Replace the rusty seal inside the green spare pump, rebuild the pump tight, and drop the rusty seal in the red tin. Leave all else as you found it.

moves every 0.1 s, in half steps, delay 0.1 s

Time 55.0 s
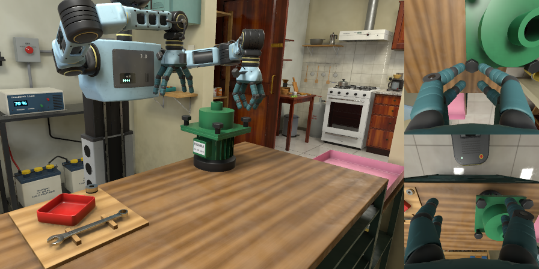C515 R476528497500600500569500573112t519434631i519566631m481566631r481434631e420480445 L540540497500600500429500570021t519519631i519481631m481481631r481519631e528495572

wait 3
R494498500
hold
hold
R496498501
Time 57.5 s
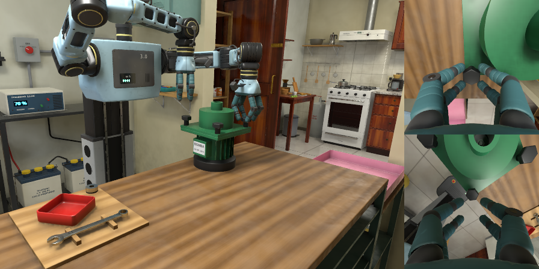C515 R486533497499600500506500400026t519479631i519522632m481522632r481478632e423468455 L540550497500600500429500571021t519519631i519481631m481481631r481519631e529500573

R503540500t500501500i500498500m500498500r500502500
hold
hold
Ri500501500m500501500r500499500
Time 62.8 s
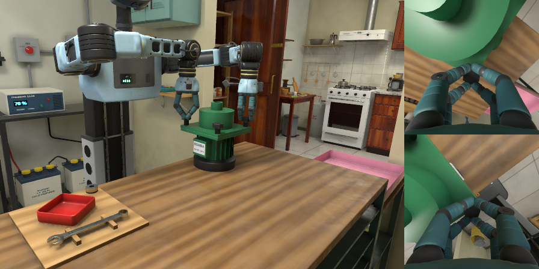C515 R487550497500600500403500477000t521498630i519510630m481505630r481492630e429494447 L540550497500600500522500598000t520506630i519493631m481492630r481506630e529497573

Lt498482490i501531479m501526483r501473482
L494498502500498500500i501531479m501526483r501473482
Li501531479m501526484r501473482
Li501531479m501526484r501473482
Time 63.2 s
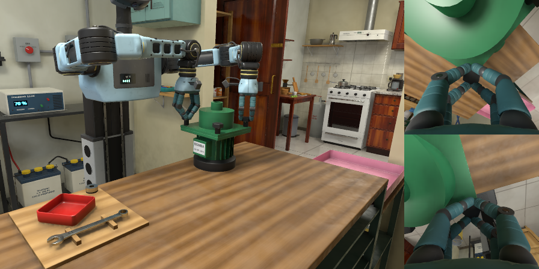C515 R487550497499600500413499451000t520498630i519510630m481505630r481492630e429495447 L540550497500600500515500599000t519507630i519493631m481492630r481506630e528496573

Li501531479m501526484r501473483
R500496500i500471482r500528482 L494496500t499487494i501524486m501520489r501479488
R500488500t499510494i500479489m500483489r500520489 L494488500t500495498i500509496m500507497r500493497
R500480500500506497500t499495499i500496497m500500497r500503497 L493480501500506500500t500501500i500499500m500499500r500501500
R499474498500532497500t499484501i500508500m500512501r500491501e500484503 L494474502500532500500t500503500i500497500m500497500r500503500
R497470500499566498500t499483501i500510500m500514501r500488501e497476503 L494472502500566500500t500505499i500496499m500495499r500504499
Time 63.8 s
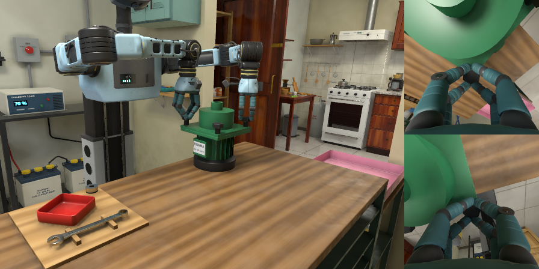C515 R487549497499600500413499451000t521497630i519510631m481507630r481492630e429495447 L540549497500600500515500599000t520508630i519491632m481491631r481507631e528496573

R496476501499606498500t498485502i500510501m500513501r500487501e498474504 L494478502500606500500t499511500i500490499m500490500r500511499
R496492501500634500500t499494501i500505501m500507501r500494501e497480503 L497492500500634500500t499509501i500491500m500492500r500510500
R500498500500650500500t499499500m500502500e501486504 L499498498500650500500
R499500498500658500500t500501500m500499500r500501500 L499500498500658500500m500498501
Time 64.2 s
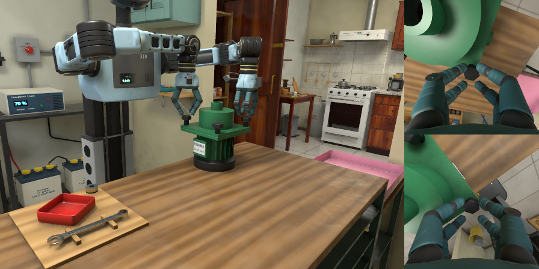C515 R487546497500600500400500494024t519480631i519520631m481520631r481480631e429492448 L539546498500600500557500582017t519517630i519484631m481483630r481516630e528495573

R497498500500660500500e498482504 L497498500500660500500i500499500
R496498501500662500500 L497498503499662498500
R496498501500662500500 L497498503500662497500
R497498503500662500500e498480504 L498498501500662497500
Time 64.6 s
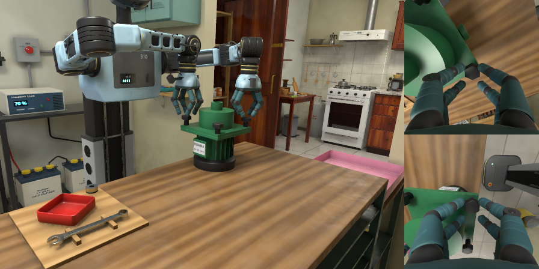C515 R487546497500600500430500571023t519480631i519520631m481520631r481481631e428489448 L540546497500600500599500512021t519518631i519481631m481481631r481519631e528496573

R498500501500662500500 L497498500502662499500
R497500500500662500500e497476505 L497498500500662500500
R497500500502662499500 L497500500500662500500
R497498500500662500500e495474507 L497500503500662500500
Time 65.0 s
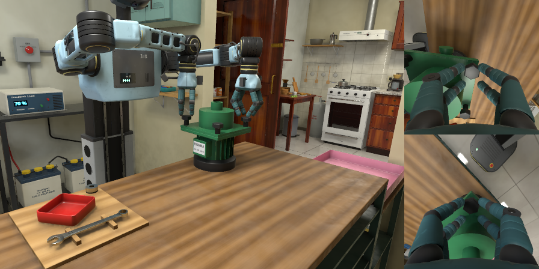C515 R487546497500600500509500600023t519481631i519520631m481519631r481481631e428486449 L540546497500600500573500431021t519519631i519481631m481481631r481519631e529497573

R498498501502662499500 L497498503499662498500
R497498500500662500500e496470511 L497498500499662498500
R497498500500662500500 L497498500499662498500
R496500501500662500500 L497498500502662499500
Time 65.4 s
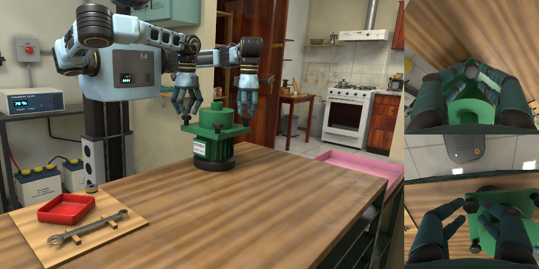C515 R487546497500600500582500557023t519481631i519520631m481519631r481481631e427482450 L540546497500600500494500400021t519519631i519481631m481481631r481519631e529498573

R496500501500662500500e498472513 L497498503502662499500
R496498501500662500500 L497500503502662499500
R497498500500662500500e496466517 L497500500500662500500
R498498501500662500500 L497500500500662500500
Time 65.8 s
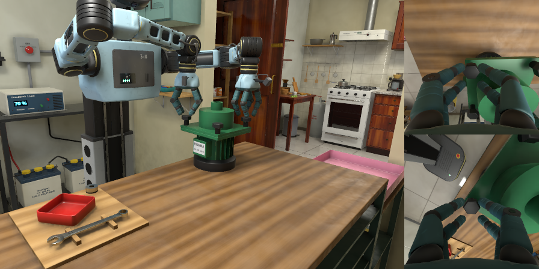C515 R487546497500600500597500474023t519481631i519520631m481519631r481481631e427477452 L540546497500600500420500440021t519519631i519481631m481481631r481519631e529498573

R498498501500662500500 L497498500500662500500
R497500500500658500500e496466520 L498498501500658500500
R497502500499644498500 L498502501500644500500
R497508500499624498500 L498506501500622500500
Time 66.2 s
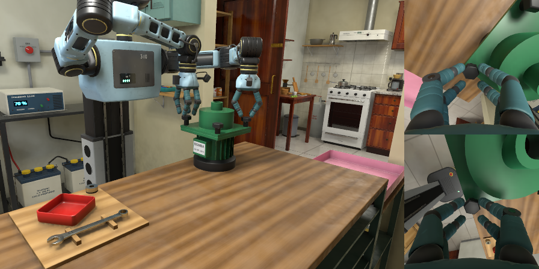C515 R487546497499600500543501410023t519481631i519520631m481519631r481481631e426472454 L540546497500600500402500522021t519519631i519481631m481481631r481519631e529499573

R496516501499584498500 L496516501500584500500
R496524501500546500500 L496522501
L497520500
R497512500 L497512500
